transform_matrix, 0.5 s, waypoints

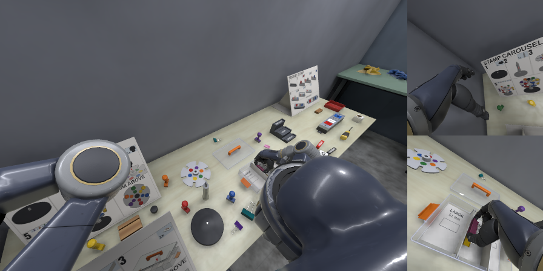R 299 -536 37, 0 17 -99, 100 -1 0, 22, tips 15 21 124, 15 70 125, 6 45 63, -10 43 56, -22 41 51. L 434 318 374, 0 1 -100, -94 -34 0, 96, tips 15 12 123, 21 -106 124, 4 -106 125, -13 -107 122, -28 -104 102. Base. Camera 101 -49 668, 60 -42 -68, -57 -82 0
right matrix: 0.011 1.000 -0.002 0.299 0.985 -0.010 0.171 -0.536 0.171 -0.004 -0.985 0.037; gripper: 0.022; thumb: 0.015 0.021 0.124; index: 0.015 0.070 0.125; middle: 0.006 0.045 0.063; ring: -0.010 0.043 0.056; little: -0.022 0.041 0.051
left matrix: 0.337 -0.942 0.001 0.434 -0.942 -0.337 0.005 0.318 -0.005 -0.003 -1.000 0.374; gripper: 0.096; thumb: 0.015 0.012 0.123; index: 0.021 -0.106 0.124; middle: 0.004 -0.106 0.125; ring: -0.013 -0.107 0.122; little: -0.028 -0.104 0.102
base: 0.000 0.000 0.000

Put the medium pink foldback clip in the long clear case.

right matrix: 0.012 1.000 -0.002 0.299 0.986 -0.012 0.169 -0.537 0.169 -0.004 -0.986 0.034; gripper: 0.029; thumb: 0.015 0.016 0.124; index: 0.016 0.075 0.125; middle: 0.006 0.044 0.064; little: -0.021 0.041 0.052
left matrix: 0.337 -0.942 0.002 0.433 -0.942 -0.337 0.005 0.318 -0.004 -0.003 -1.000 0.374
